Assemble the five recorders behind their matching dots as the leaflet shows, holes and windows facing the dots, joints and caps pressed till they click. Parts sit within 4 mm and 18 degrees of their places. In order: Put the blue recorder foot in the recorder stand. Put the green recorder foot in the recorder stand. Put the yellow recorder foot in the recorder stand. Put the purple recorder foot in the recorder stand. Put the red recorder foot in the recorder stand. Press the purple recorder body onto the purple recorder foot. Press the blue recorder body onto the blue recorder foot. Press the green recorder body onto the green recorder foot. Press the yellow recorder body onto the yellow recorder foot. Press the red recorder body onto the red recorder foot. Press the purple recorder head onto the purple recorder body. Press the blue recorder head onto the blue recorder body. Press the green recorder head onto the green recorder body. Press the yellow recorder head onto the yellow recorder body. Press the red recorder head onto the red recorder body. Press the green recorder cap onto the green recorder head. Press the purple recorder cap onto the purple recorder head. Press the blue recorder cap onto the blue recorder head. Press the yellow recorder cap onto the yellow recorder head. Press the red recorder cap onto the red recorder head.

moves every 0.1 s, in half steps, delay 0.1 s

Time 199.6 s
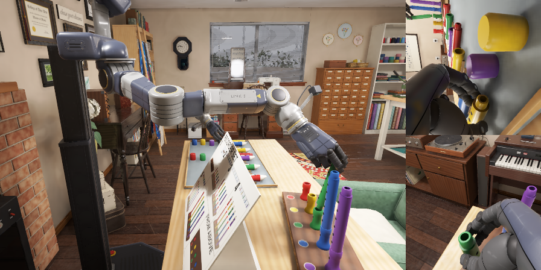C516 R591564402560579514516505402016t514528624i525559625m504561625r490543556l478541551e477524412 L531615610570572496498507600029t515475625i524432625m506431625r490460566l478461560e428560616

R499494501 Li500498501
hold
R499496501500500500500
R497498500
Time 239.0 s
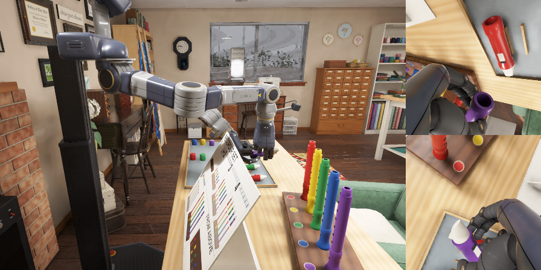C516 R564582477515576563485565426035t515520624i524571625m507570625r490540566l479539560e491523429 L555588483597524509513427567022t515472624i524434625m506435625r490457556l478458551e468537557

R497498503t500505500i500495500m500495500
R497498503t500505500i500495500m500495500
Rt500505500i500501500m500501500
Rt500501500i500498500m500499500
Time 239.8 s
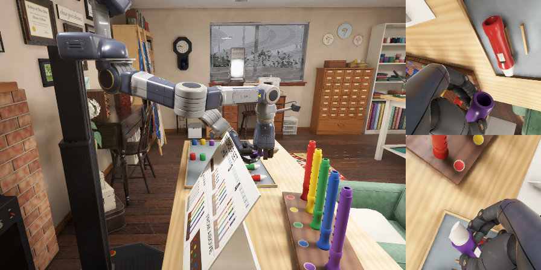C516 R564583477515576563485565425022t515528624i524565625m506565625r490540565l479539558e491524429 L555588483597524509512427567022t515472624i524434625m506435625r490457556l478458551e468537557

Rt502522493i498487496m500488496r500500497l501501497 Lt500502500i500498500m500498500
L494500503t500503500i500497500m500497500
Rr500500497l500500498 L494498503t500504500i500496500m500496500
R499496499 L490500504t500508500i500492500m500491500r500501504l500502504
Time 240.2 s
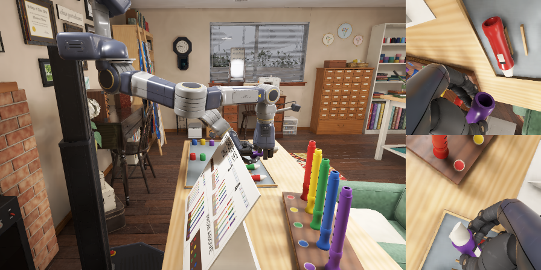C516 R564583477515576563485565425021t515528624i523564625m506564625r490540561l479540555e491524429 L555588484597524509513427567027t515475624i524432625m506433625r490457556l478458551e468538558

R507486482r500501497l500500498 L477504511r500501503l500501503
R515476464497500497500 L464510523r500502506l501502505
R517464440492502491500e495474483 L457512550494498503500r500501504l500500503
R514454420485502484500r500501499l500501499e484466466 L457510577490496507500l500500503
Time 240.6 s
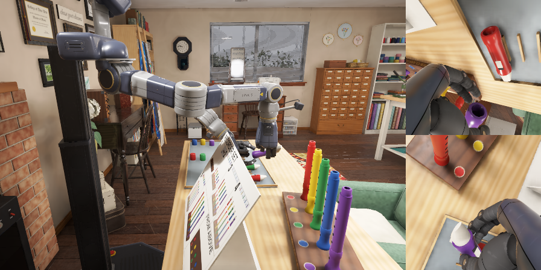C516 R567580473515576563486565425021t515528624i523564625m506564625r490541558l479540553e491522429 L550589486597525508513427567043t515482624i524424625m506424625r490459560l478460554e467540562

R512444405481502480500e475468457 L467506601483492511500r500500502l500500502
R509442397479502478500e471470456 L479504614477488514500r500500502e468520611
R509444394479502478500r499501499l500501499e467470457 L488502620473488515500r500500502l501500501e460514608
R509444394479502478500e467472460 L490502620473488515500r500500502l501500501e454508602
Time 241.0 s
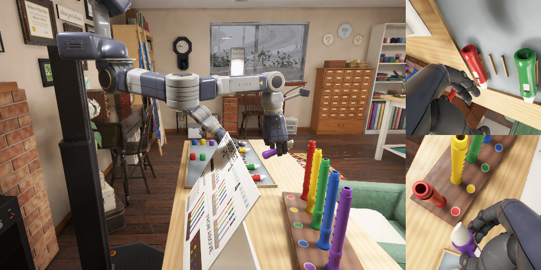C516 R570569452527581552492556417021t515528624i523564625m506564625r490541557l478541552e485515419 L543592506594533510514437576044t515483624i524424625m506424625r490459564l478460558e462546585

R508444395481502477500e464474462 L493502620473488515500e451502594
R506444394482502478500e464476465 L495500622473490515500e450494587
R505446393479502478500e464480468 L496498623473490515500r500500501l500501501
R506446394479502478500e465482472 L497500622473488515500e448488567
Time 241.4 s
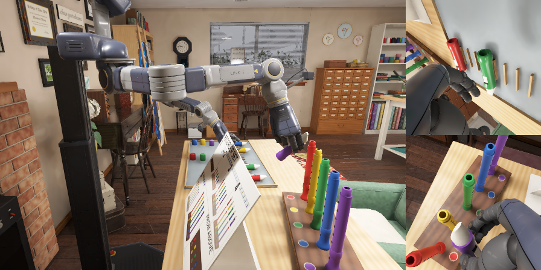C516 R573558428541582539499543410021t515528624i523564625m506564625r490542556l478542551e476509410 L542593532588546509514456589044t515483624i524424625m506424625r490459565l479460559e451547607

R506448394479502478500e468484475 L497502622474488516500e445504553
R505448393479502478500e468488478 L496502620474488516500e445516538
R505448393481502477500e471490481 L496502620471488516500e449522524
R506452391481504477500e473496484 L496506620471490516500e459524512
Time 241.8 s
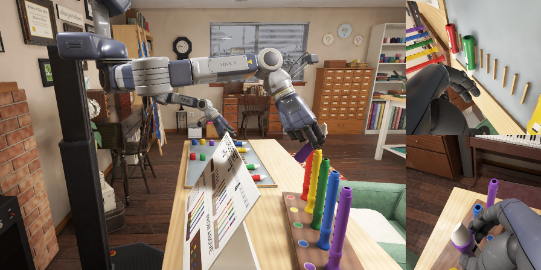C516 R576546403554580526504528404021t515528624i523564625m506564625r490542556l478542551e468505404 L541594559581558507510476597044t515483624i524424625m506424625r490460566l478461560e439547620

R505456390479504478500e479500487 L498510619473490515500e470520504
R506460391479502478500e483504491 L498514616474488514500e486512500
R506476400481502480500e489508494 L496524603477490514500
R503494414486502483500 L497530583481492512500
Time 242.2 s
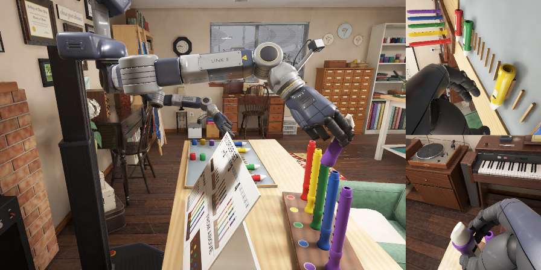C516 R578536378567573513506512401021t515528624i523564625m506564625r490542556l478542551e463505401 L541596585573568500503498600044t515483624i524424625m506424625r490460566l478461560e431551622

R501512443492502489500 L499534554490494507500
R501524472 L498532527
R499520493 L497520511500500500500
hold
